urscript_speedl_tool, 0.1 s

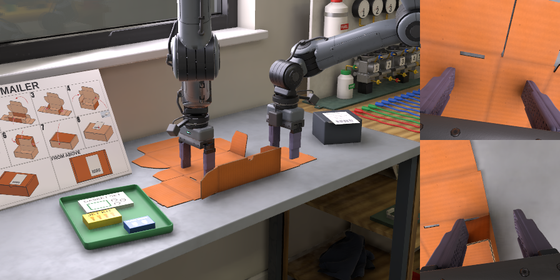R 192 596 1644, 0 100 0, 61 0 -79, 64. L -43 644 1640, 0 100 0, -61 0 79, 93. Base. Camera 659, 0 32 95, 100 1 0

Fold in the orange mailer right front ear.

speedl(in_tool([-0.075, -0.008, 0.003, -0.01, 0.01, 0.07]), a=5) # right
rq_move(190) # right
speedl(in_tool([0.000, 0.000, 0.000, 0.00, 0.00, 0.00]), a=5) # left
rq_move(0) # left
set_base([0.000, 0.000, 0.00])
